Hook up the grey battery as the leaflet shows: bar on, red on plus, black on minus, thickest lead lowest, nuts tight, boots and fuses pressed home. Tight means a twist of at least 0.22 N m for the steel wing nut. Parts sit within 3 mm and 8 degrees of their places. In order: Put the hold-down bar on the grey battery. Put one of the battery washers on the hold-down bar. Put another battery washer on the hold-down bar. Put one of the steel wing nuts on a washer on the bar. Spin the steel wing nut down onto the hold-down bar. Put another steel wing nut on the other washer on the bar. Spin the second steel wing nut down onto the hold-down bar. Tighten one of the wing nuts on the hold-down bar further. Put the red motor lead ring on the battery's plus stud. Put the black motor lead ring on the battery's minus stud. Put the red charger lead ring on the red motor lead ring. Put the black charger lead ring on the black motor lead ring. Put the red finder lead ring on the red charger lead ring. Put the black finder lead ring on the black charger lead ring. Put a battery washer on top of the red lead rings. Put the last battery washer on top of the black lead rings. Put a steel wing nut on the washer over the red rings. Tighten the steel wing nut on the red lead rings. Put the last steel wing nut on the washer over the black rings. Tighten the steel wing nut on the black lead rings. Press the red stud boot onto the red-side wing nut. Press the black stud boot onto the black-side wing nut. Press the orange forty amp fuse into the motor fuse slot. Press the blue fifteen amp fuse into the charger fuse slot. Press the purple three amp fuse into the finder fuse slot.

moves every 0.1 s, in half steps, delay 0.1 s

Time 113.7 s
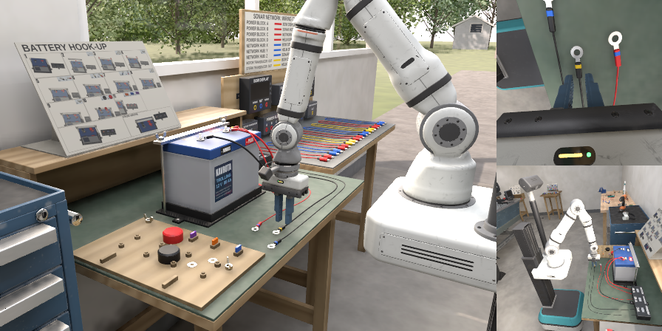C516 R518614503500600500418500557018e541467495

R500514500
R500506500
R500502500
hold
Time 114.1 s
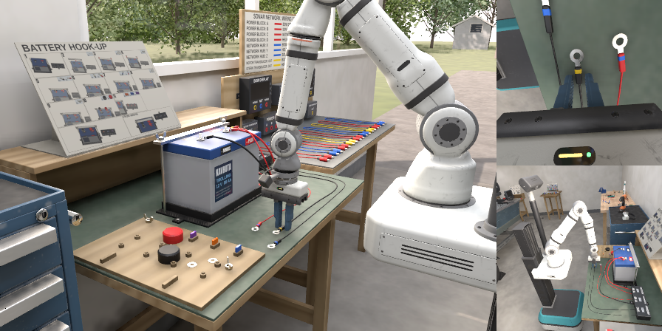C516 R518617503500600500417500556018e539468496

R500500500500500500483
hold
hold
hold
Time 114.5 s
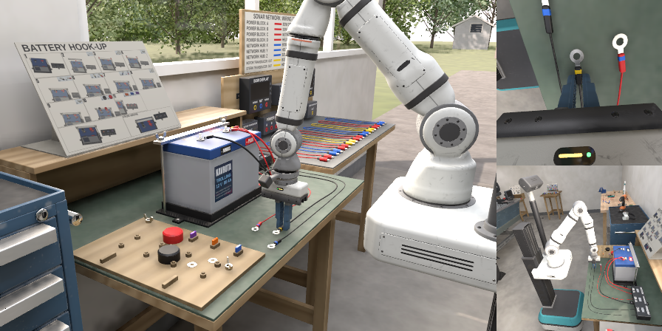C516 R518617503500600500417500556009e539468496

hold
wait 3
R500478500
R498450502500502500500
R486414512500508502500
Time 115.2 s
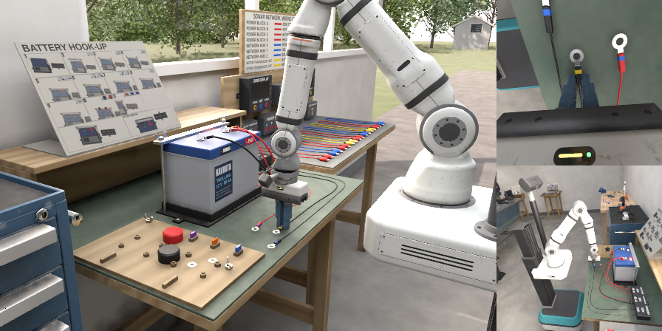C516 R518614503500600500417500556009e544465495

R471388521500516500500
R459376531500522500500
R453376537500526500500
R449376540498528498500
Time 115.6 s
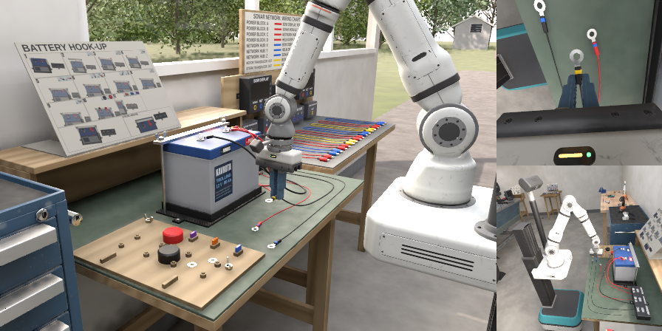C516 R511590508499600500425499566009e562453490

R445378542498528498500
R437384546500528500500
R428392552500528500500
R418408562500530500500
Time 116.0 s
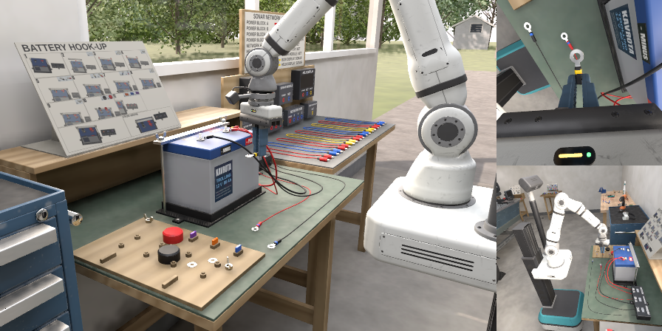C516 R499564517499600500441499580009e568450490

R408428569500532500500
R404458573500532500500
R408486569500528500500
R430518552500520500500
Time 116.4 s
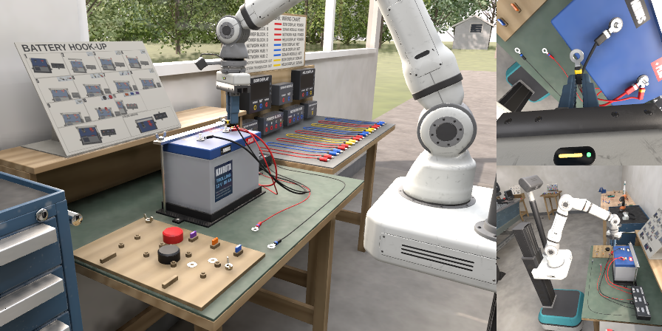C516 R480551532499600499460500592009e556457497

R455540535502512500500
R477542517502506502500
R492532506
R500514500
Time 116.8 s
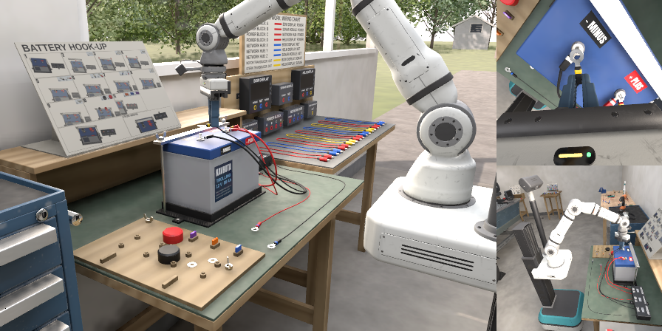C516 R471558538499600500468500595009e549463501

R502504498
hold
hold
R500500500
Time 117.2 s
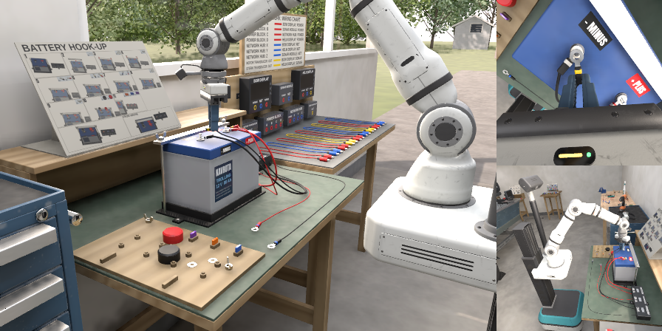C516 R472559538499600500468499595009e549463501

hold
R500502500
R500504500
R500506500
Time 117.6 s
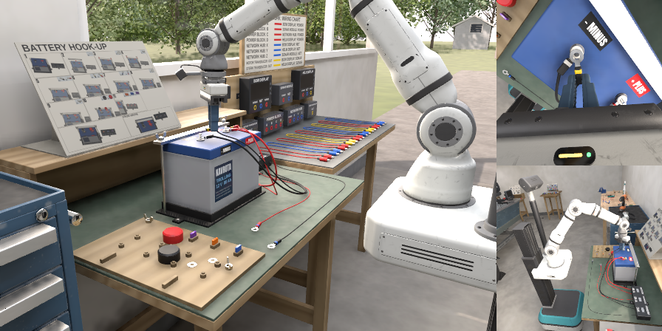C516 R471559538499600500468499595009e549463501

R500508500
R500510500
R500510500
R500510500
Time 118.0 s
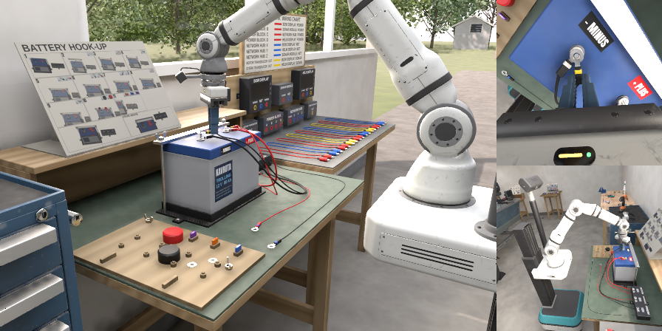C516 R471562538499600500468500595009e548464502

R500510500
R500510500
R500508500
R502508500
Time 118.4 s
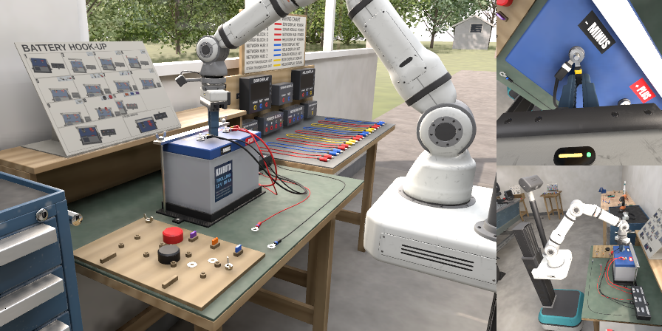C516 R471564538499600500468499595009e547464502

R502508500
R502508498
R500500500
R502498500
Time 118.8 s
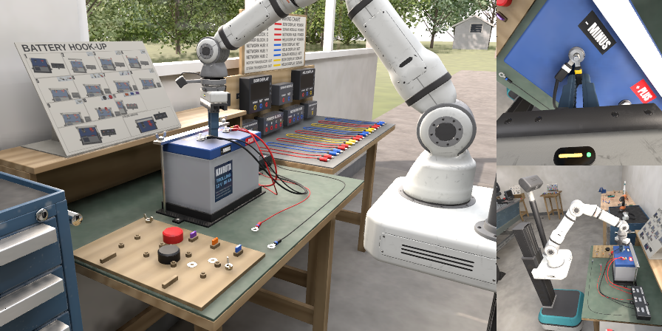C516 R471564538499600500468499595009e547464502

hold
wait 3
R500500502500500500515
R498502506
hold
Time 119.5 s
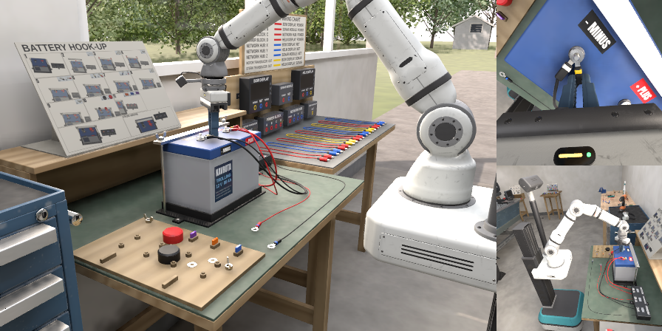C516 R471564539499600500468499595013e547465503

hold
R500498500
hold
hold
hold
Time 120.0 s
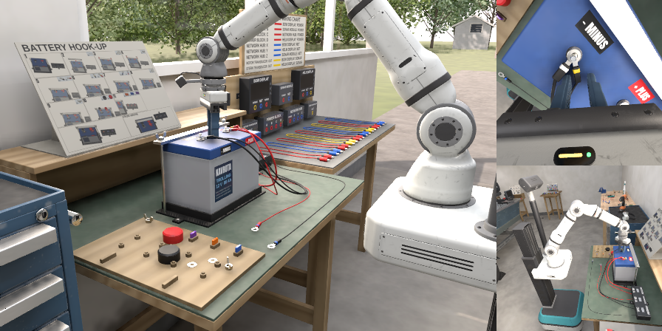C516 R471564539499600500468499595024e547465503

R500480500
R502458498
R514432486500494500500
R531416471500488500492
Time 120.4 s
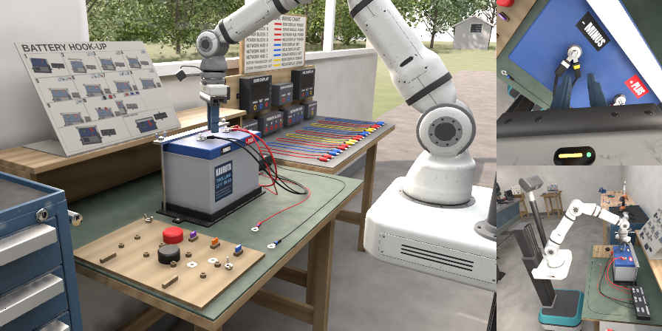C516 R472556538499600500466499594024e550462501

R556424448500480500500
R578444428500472498500
R591466417500472498500
R593486415500472500500
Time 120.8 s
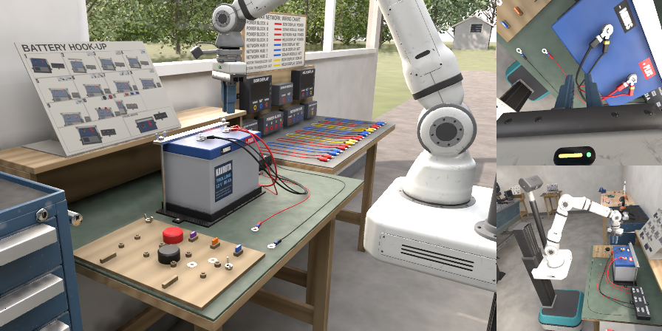C516 R487543524499600500450499587016e567451490

R588512421500470500500
R576538430498466498500
R556574448498464498500
R535606467500464498500
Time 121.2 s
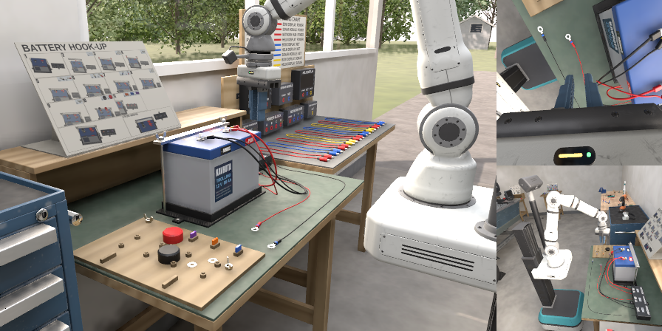C516 R503551509499600500430499572016e580446484

R517622482500468498500
R504628494500474500500
R496628502500474500500
R492626506500474500500
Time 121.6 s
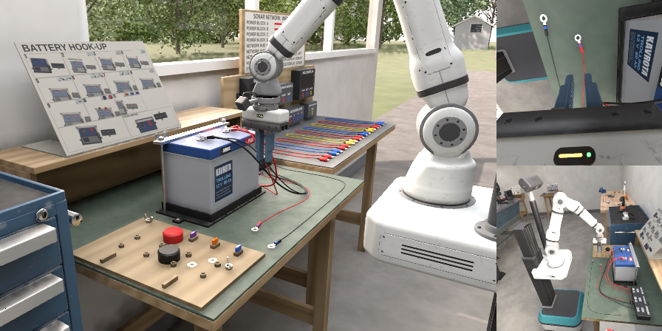C516 R505579507500600500416500555016e564451488

R492616506500476502500
R494604506500478502500
R496584504500486500500
R496568502500492500500
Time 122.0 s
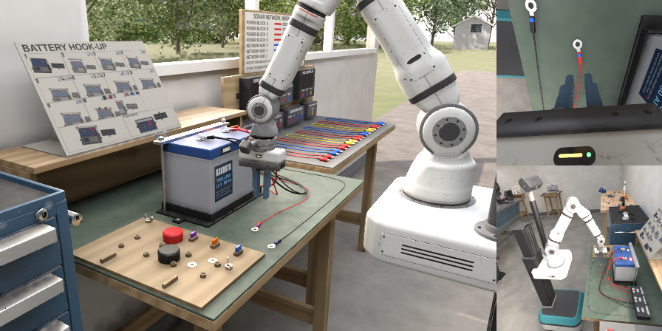C516 R503602508500600500409500541016e547462494

R498546500
R500528500
R500512500
hold
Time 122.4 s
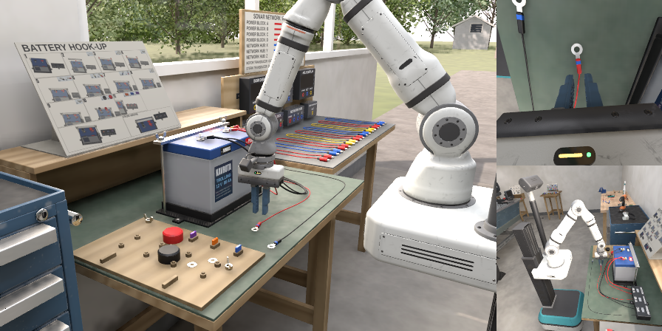C516 R503609508500600500408500540016e541467496

hold
R500512500500498500500
R500526500500496500500
R498534498500494500500
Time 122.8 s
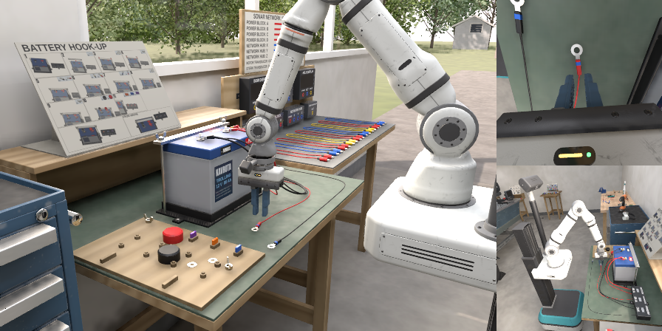C516 R503612508500600500408500538016e539468496

R498532498
R500524498
R500514500
R500506500
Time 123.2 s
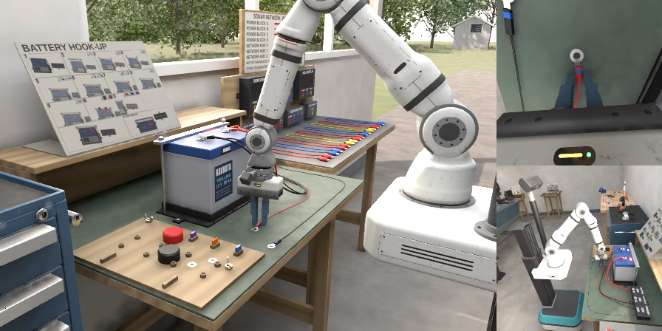C516 R503617508500600500407500537016e536472497

hold
R500500500500500500484
hold
hold
hold
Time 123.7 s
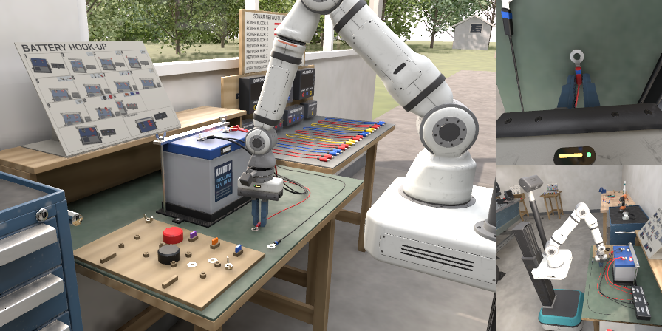C516 R503617508500600500407500537008e535472497

hold
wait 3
R500478500
R500452500
R502414500
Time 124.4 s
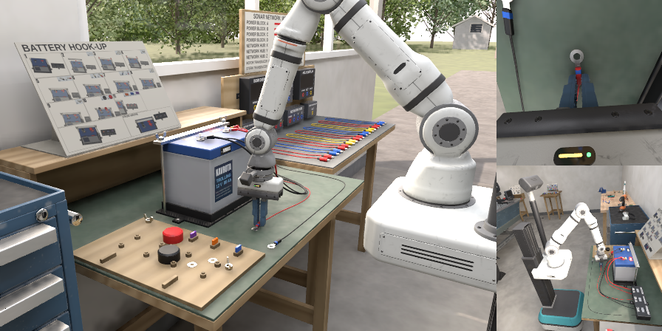C516 R503614508500600500407500537007e539469496

R500384500
R500366500
R500362500
R500362502
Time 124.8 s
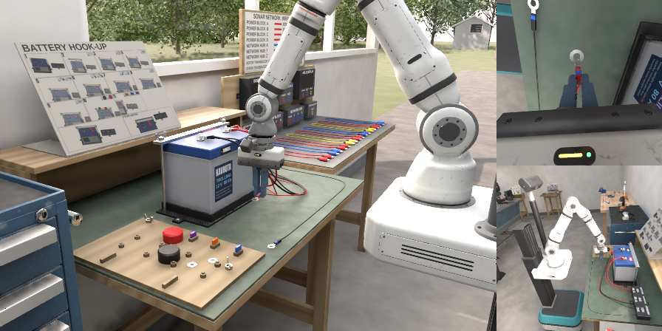C516 R503593508499600500407499537007e553458492

R498362508
R491368524
R485376546
R474400577
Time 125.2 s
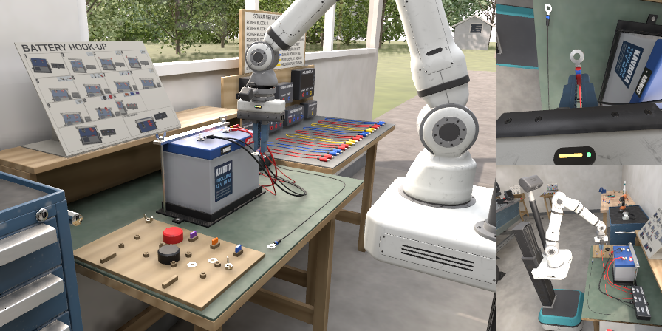C516 R502560512499600500407499537007e575448486

R465428605500502500500
R458462623
R456486631
R456502633
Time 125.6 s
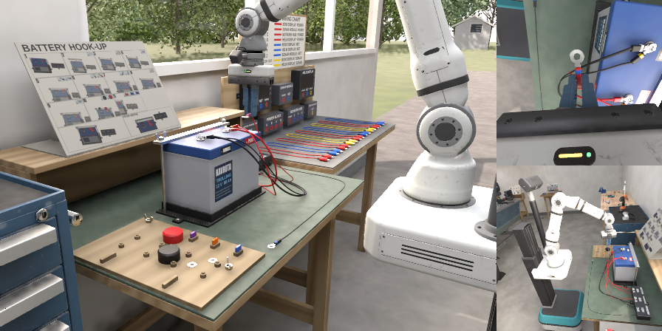C516 R495546534499600499407500538007e568451496

R456508633
R458518625
R465528609
R476544577
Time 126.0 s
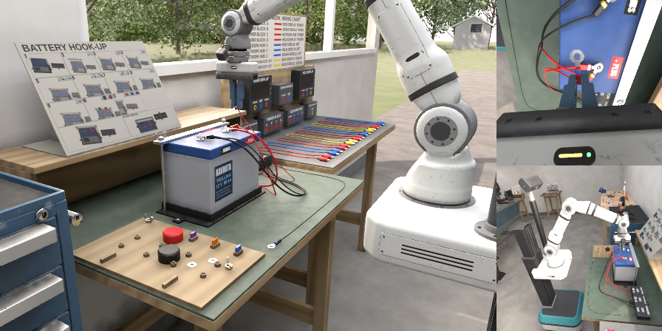C516 R486548561500600499407500538007e556462511

R485554546
R493548522
R498534508
R500516500
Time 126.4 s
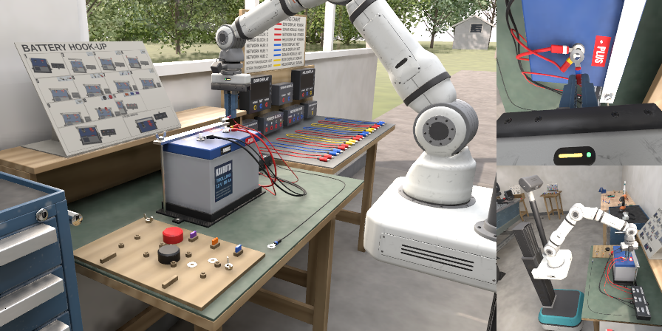C516 R483558570499600500407500538007e551467516

hold
hold
R500500500
hold
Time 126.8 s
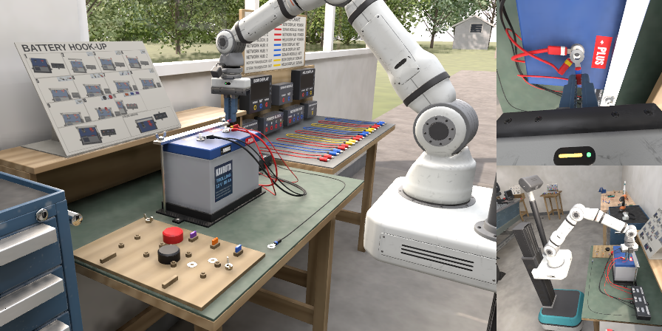C516 R483559570499600500407499538007e551467516

hold
hold
R500502500
R500504500
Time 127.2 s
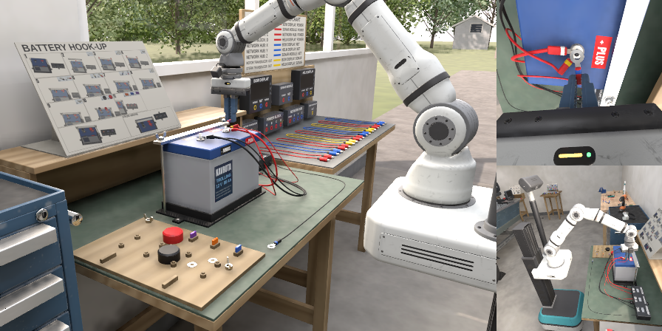C516 R483559570499600500407499538007e551467516

R500506500
R500508500
R500510500
R500512500
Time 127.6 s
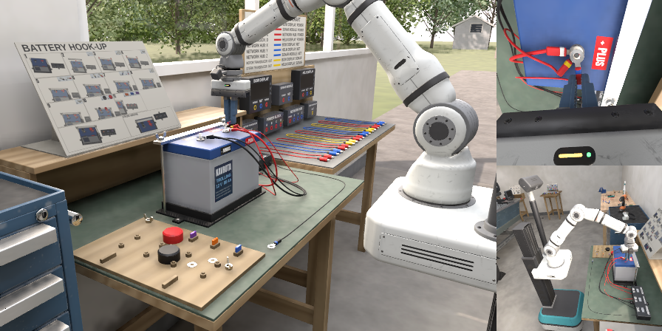C516 R483561570499600500407499538007e551468517

R500512500
R500512500
R502510500
R502510500
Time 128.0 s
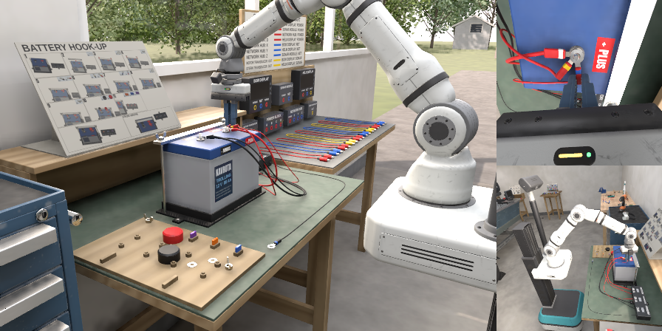C516 R483563570499600500407499537007e550469517

R502510500
R500498500
hold
hold
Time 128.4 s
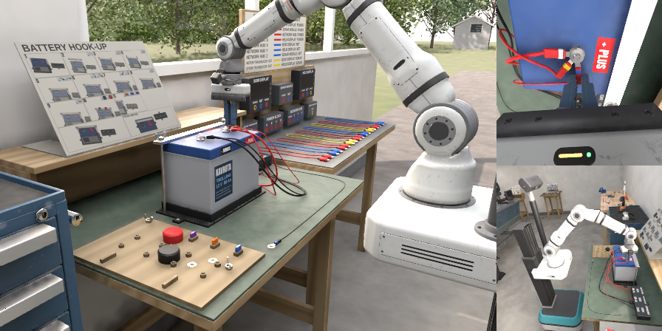C516 R483563570499600500407499537007e550469517

hold
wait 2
R498500500500500500515
R494500502
hold
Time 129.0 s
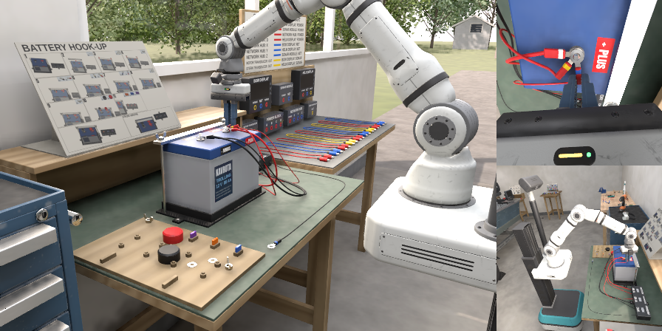C516 R482563570499600500407499537015e550469517

hold
hold
hold
hold
R500478500
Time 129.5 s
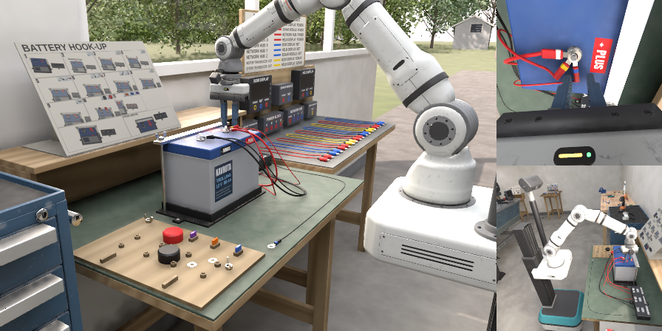C516 R482563570499600500407499537022e550469517

R502456496500502500500
R509446480
R517448456500502500494
R528464421500506500500
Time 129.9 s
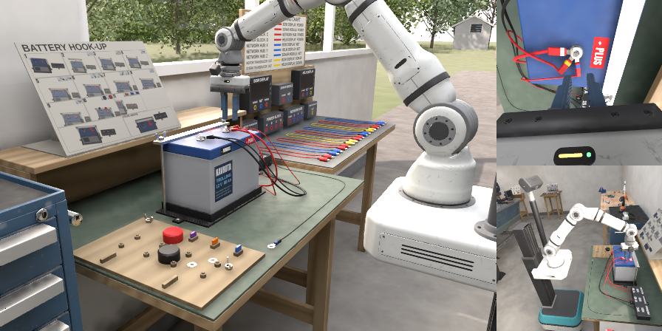C516 R483555567499600500408499538022e554464513

R541484391500510500500
R548500375500510500500
R548512371498510500500
R546528373498510500500
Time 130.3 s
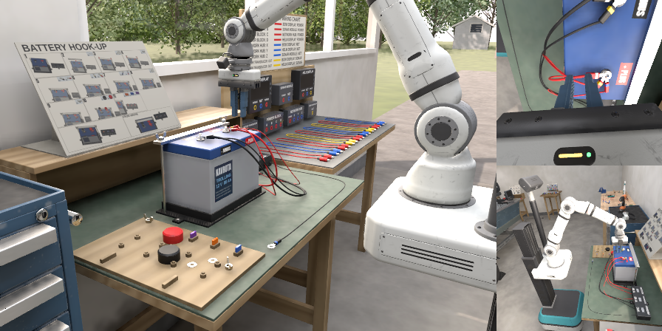C516 R492552544499600500410499544016e565453498

R546544377498510498500
R543562385498510498500
R541576393498510500500
R537586401500510500500
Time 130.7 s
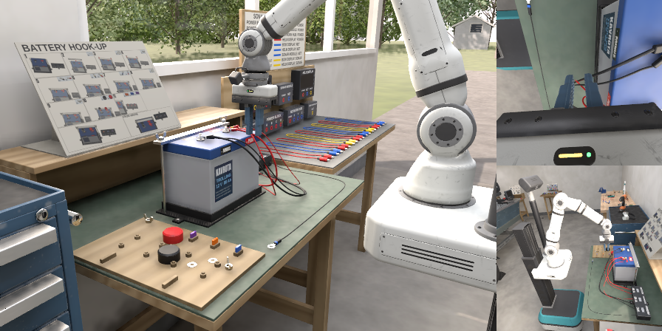C516 R500561521499600500414499550016e570450490

R535594407500510500500
R533600411498510500500
R533600415498510500500
R530596419498508500500
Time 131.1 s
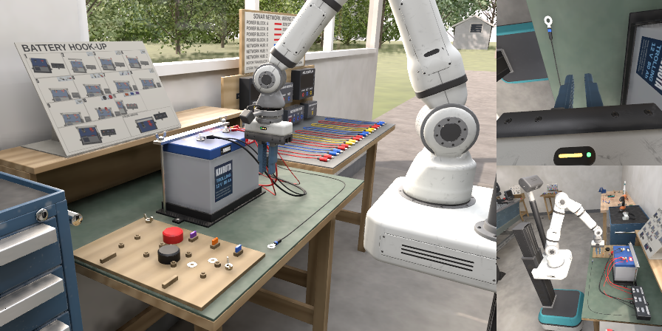C516 R508581501499600500418499557016e565451486

R526590427500508500500
R520580449500506500500
R513568468
R506550486
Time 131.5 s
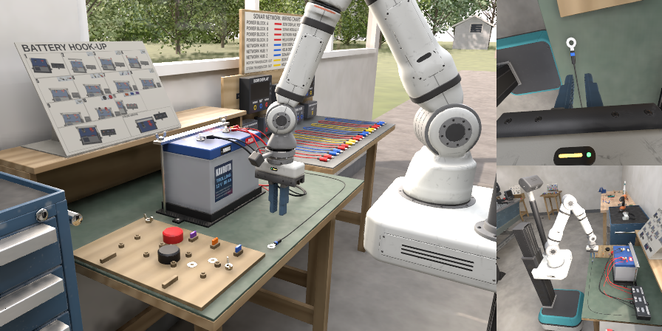C516 R514603485500600501421499562016e548460481

R502532496
R500514500
hold
hold
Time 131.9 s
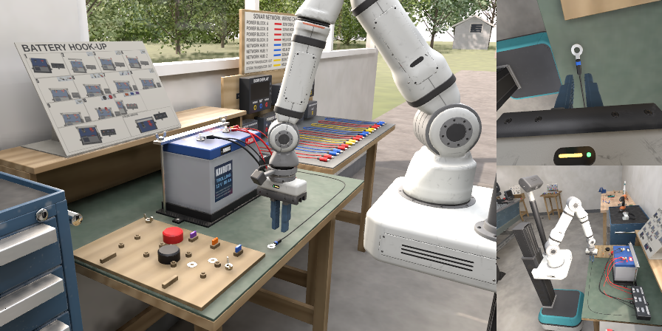C516 R514609484499600500421499561016e544462481

R500512500
R500526500500498500500
R500534500
R500532500500498500500
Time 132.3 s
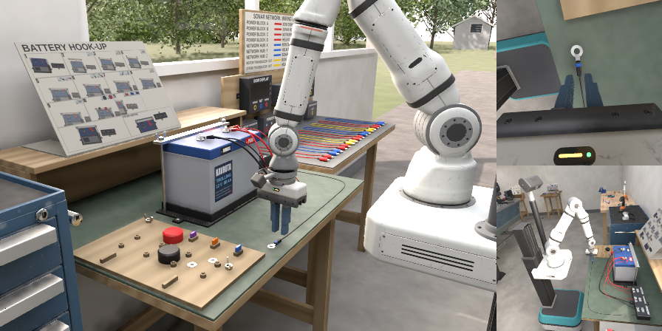C516 R514612484499600500421500561016e541464481

R500524500
R500514500
R500506500
hold
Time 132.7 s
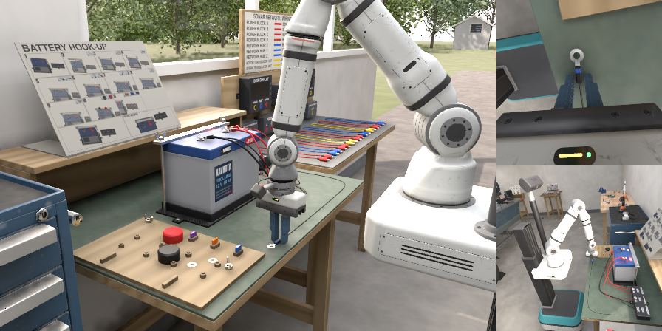C516 R514617484500600500420500560016e536468482

hold
R500500500500498500484
hold
hold
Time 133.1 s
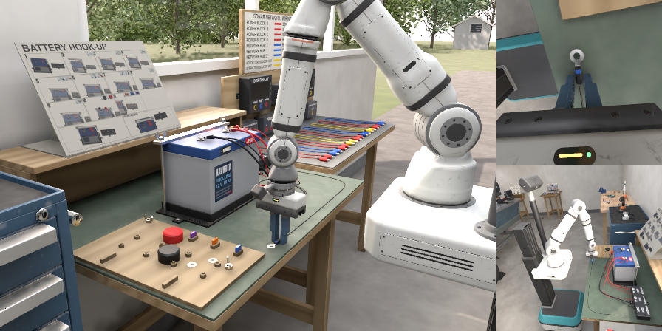C516 R514617484500600500420500560008e536469482

hold
hold
hold
R500478500
R498452502
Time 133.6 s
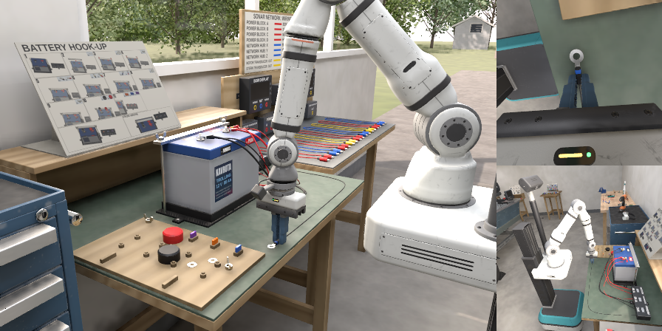C516 R514616484500600500420500560007e538467481

R488418516
R473394533500498500500
R463384549500496500500
R456384557500496500500
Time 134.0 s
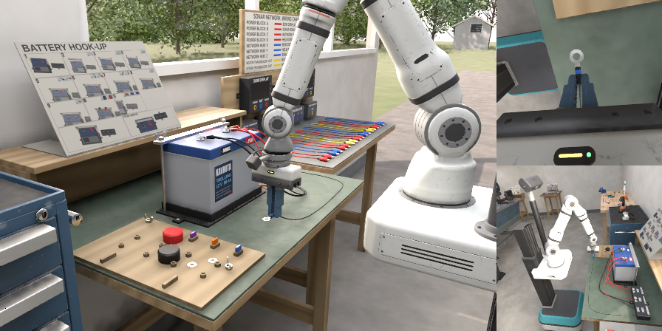C516 R510598488499600500419499559007e550458482

R452384561500494500500
R450386563500494498500
R448390566500496498500
R442396572500494500500
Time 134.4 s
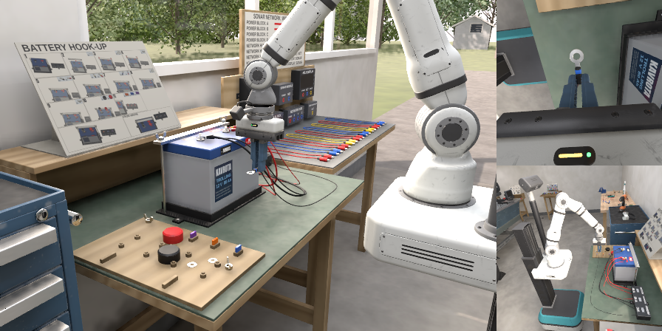C516 R499570503499600499417500556007e566450485

R436410582500494500500
R429426592502494500500
R421446600502494500500
R419462604500494500500
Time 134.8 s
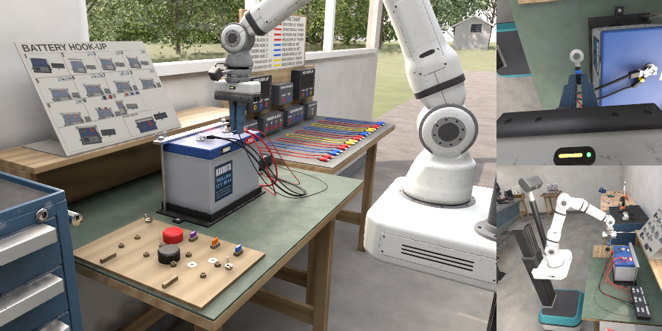C516 R484553522499600500414500552007e561453492

R421480600500496500500
R429498590502496500500
R448522564
R467540541
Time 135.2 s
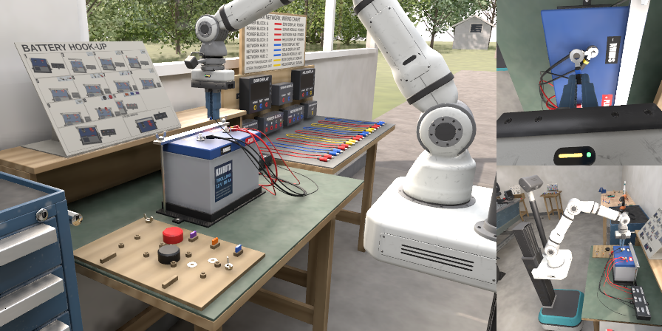C516 R469553541500600499413500549007e548464502

R483540520
R496530506
R502516500
hold
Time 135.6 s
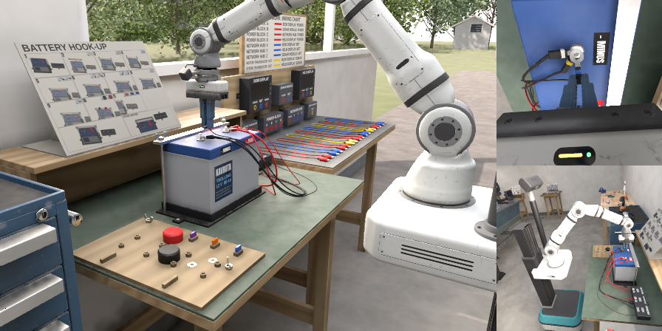C516 R467559543499600500413500549007e545467505

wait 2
R500500500
R500502500
R500506500
R500508500
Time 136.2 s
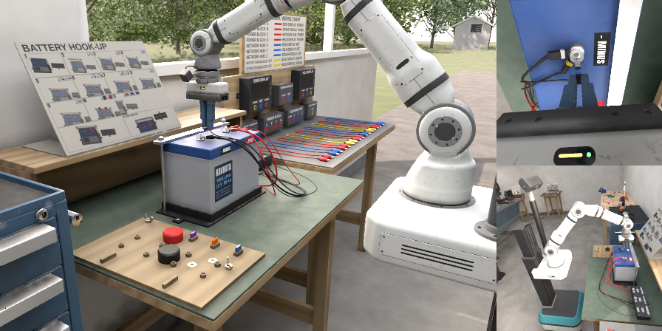C516 R467560543499600500413500549007e545467505

R500510500
R500512500
R502512500
R502510500
